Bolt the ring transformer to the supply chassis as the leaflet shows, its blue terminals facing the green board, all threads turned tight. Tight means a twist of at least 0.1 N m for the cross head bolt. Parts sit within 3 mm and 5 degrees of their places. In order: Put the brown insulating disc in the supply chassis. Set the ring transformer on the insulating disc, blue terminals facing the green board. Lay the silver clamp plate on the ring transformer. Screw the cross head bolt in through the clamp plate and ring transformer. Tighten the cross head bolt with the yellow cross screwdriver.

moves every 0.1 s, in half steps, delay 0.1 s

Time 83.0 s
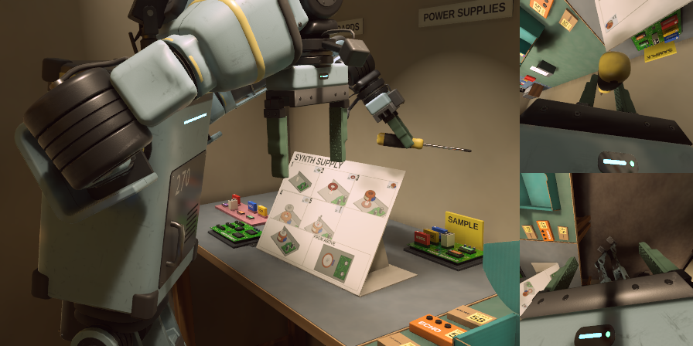C511 R516533420500600500432500427110e458514384 L585548552552583479537500593030e519499627

L489506627507534514500e447534580
L488516629509532516500e452538567
L486522628513528516500e457536554
L484524627515526517500e462526541
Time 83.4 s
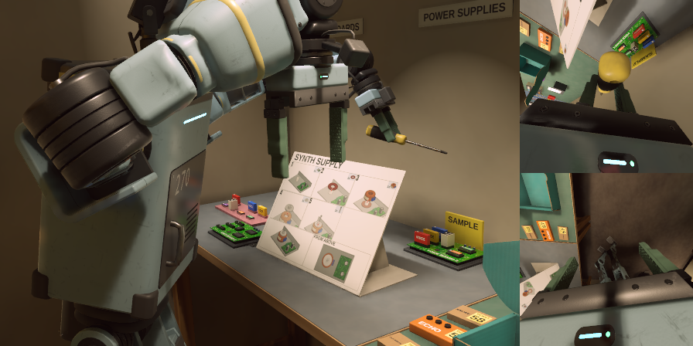C511 R516533420500600500432500427110e458514384 L582550580537589472559501581030e507507645

L482526628516524519500e468522532
L477530629518522520500e473518526
L475534630522522521500
L475530630524520520500
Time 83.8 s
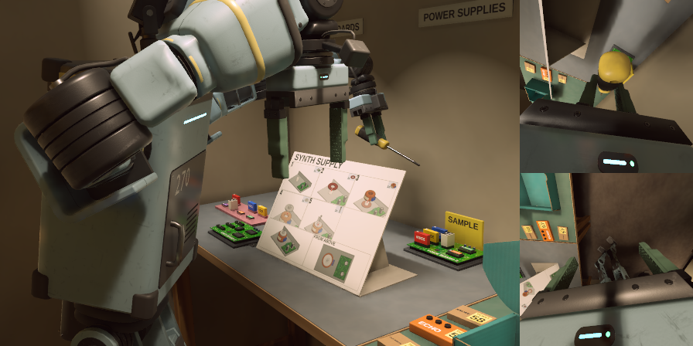C511 R516533420500600500432500427110e458514384 L577557607519596478572501569030e499513653

L469536632527516524500
L468536629531514525500
L466536631534514524500e493506506
L462534629535512525500e494500504
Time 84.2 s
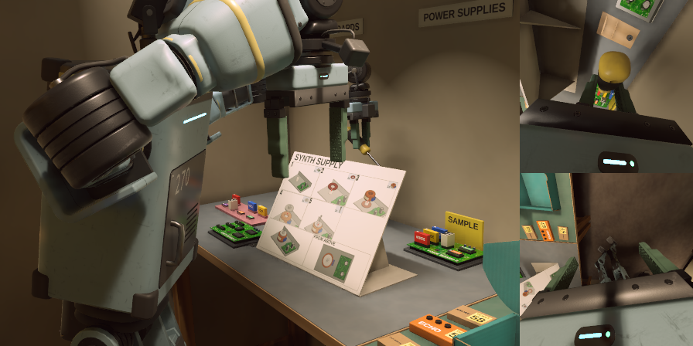C511 R516533420500600500432500427110e458513384 L570564635500600496580502560030e496516656

L457534631540510529500
L453532630544508530500
L449532630548504532500
L443530628551500533500
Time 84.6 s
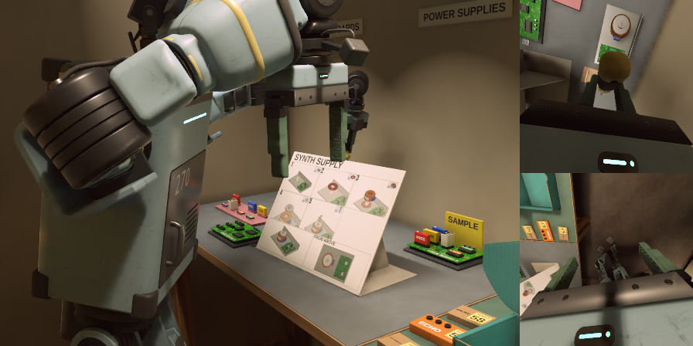C511 R516533420500600500432500427110e458513384 L560571663479595525583504556030e495517657

L441528616553496536500
L443526600549494534500
L458524567537490525500
L473524537524488516500
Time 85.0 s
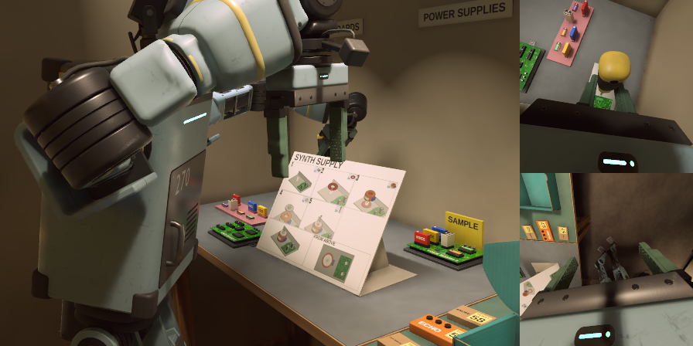C511 R516533420500600500432500427110e458514384 L547577686456573553580505560030e496520657

L488514515512492507500
hold
hold
hold
hold
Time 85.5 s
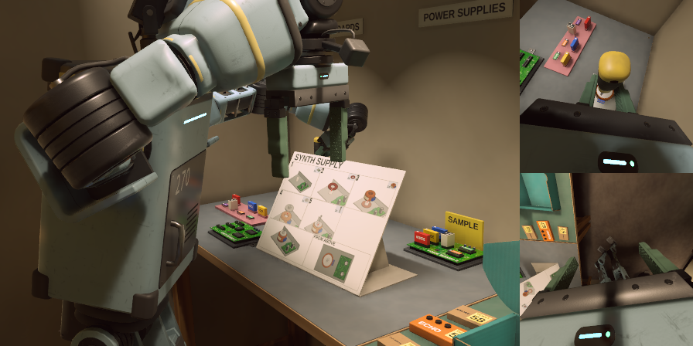C511 R516533420500600500432500427110e458513384 L545580689450566556576504564030e499522656

hold
L500502504
L499504508
L498504510
L498504510
